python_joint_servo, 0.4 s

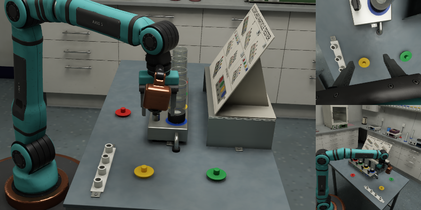R joints 1 1 93 1 86 52, 672 -5 165, 0 1 -100, 80 60 1, 72. Base. Camera 1331 -956 753, -51 74 -44, 81 58 2
arm.servo_j([0.012, 0.021, 1.617, 0.010, 1.499, 0.912])
arm.gripper.move(0.072)
base.move(0.000, 0.000, 0.000)

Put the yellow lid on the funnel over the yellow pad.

arm.servo_j([0.131, 0.061, 1.697, 0.000, 1.382, 0.444])
